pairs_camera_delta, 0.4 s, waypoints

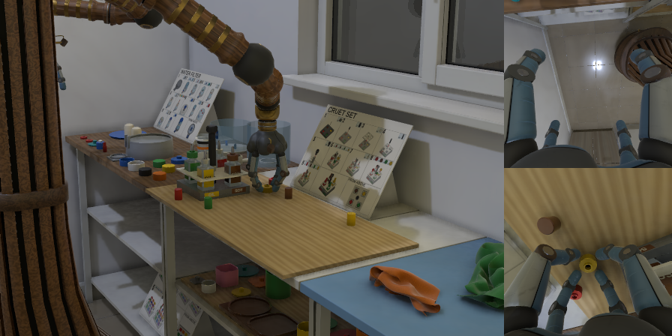R 48 53 2424, 0 97 25, -76 -16 63, 47, tips 0 -33 179, 34 0 179, 0 33 179, -33 0 178. L -771 -300 2699, 0 97 25, 94 9 -32, 195, tips 0 110 179, 110 0 179, 0 -110 179, -110 0 179. Base. Camera 698, 0 -97 -25

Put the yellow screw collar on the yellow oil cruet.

R: position x=+0 y=+6 z=+2 rotation rx=+0.1 ry=+0.1 rz=-0.1 grip=-1 index index_x=-1 index_y=-1 index_z=+0 middle middle_x=+0 middle_y=+0 middle_z=+0 ring ring_x=+0 ring_y=+0 ring_z=+0 | L: position x=+0 y=+0 z=+0
